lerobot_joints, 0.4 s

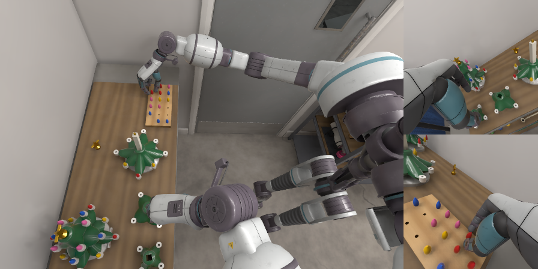R joints 33 48 0 79 72 -72 -24, 686 -560 53, -6 20 -98, 95 30 0, 7, tips 21 38 153, 23 78 155, 9 54 93. L joints 117 47 -96 124 63 -77 77, 621 83 335, 0 0 -100, -100 9 0, 35, tips 22 -20 153, 22 -96 154, 8 -55 93. Torso joints 540. Base. Camera 614 178 995, -14 -44 -88, -99 12 10
{"right_j1.pos": 32.6, "right_j2.pos": 48.3, "right_j3.pos": -0.4, "right_j4.pos": 78.6, "right_j5.pos": 71.8, "right_j6.pos": -72.2, "right_j7.pos": -23.6, "right_grip.pos": 6, "right_thumb_x.pos": 21.3, "right_thumb_y.pos": 38.4, "right_thumb_z.pos": 153.1, "right_index_x.pos": 23.3, "right_index_y.pos": 78.0, "right_index_z.pos": 155.2, "right_middle_x.pos": 8.8, "right_middle_y.pos": 54.3, "right_middle_z.pos": 93.1, "left_j1.pos": 116.5, "left_j2.pos": 46.7, "left_j3.pos": -96.5, "left_j4.pos": 124.4, "left_j5.pos": 63.2, "left_j6.pos": -77.5, "left_j7.pos": 76.9, "left_grip.pos": 30, "left_thumb_x.pos": 21.5, "left_thumb_y.pos": -19.6, "left_thumb_z.pos": 153.0, "left_index_x.pos": 21.8, "left_index_y.pos": -96.0, "left_index_z.pos": 154.4, "left_middle_x.pos": 8.2, "left_middle_y.pos": -54.6, "left_middle_z.pos": 92.8, "t1.pos": 540.1, "forward.pos": 0.0, "left.pos": 0.0, "turn_left.pos": 0.0}

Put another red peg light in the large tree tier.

{"right_j1.pos": 32.6, "right_j2.pos": 48.3, "right_j3.pos": -0.4, "right_j4.pos": 78.6, "right_j5.pos": 71.8, "right_j6.pos": -72.2, "right_j7.pos": -23.6, "right_grip.pos": 0, "right_thumb_x.pos": 21.5, "right_thumb_y.pos": 44.6, "right_thumb_z.pos": 153.1, "right_index_x.pos": 24.9, "right_index_y.pos": 68.3, "right_index_z.pos": 155.3, "right_middle_x.pos": 8.8, "right_middle_y.pos": 54.3, "right_middle_z.pos": 93.2, "left_j1.pos": 116.5, "left_j2.pos": 46.7, "left_j3.pos": -96.5, "left_j4.pos": 124.4, "left_j5.pos": 63.2, "left_j6.pos": -77.5, "left_j7.pos": 76.9, "left_grip.pos": 30, "left_thumb_x.pos": 20.8, "left_thumb_y.pos": -19.1, "left_thumb_z.pos": 153.0, "left_index_x.pos": 21.8, "left_index_y.pos": -96.1, "left_index_z.pos": 154.4, "left_middle_x.pos": 8.1, "left_middle_y.pos": -54.6, "left_middle_z.pos": 92.9, "t1.pos": 540.1, "forward.pos": 0.0, "left.pos": 0.0, "turn_left.pos": 0.0}
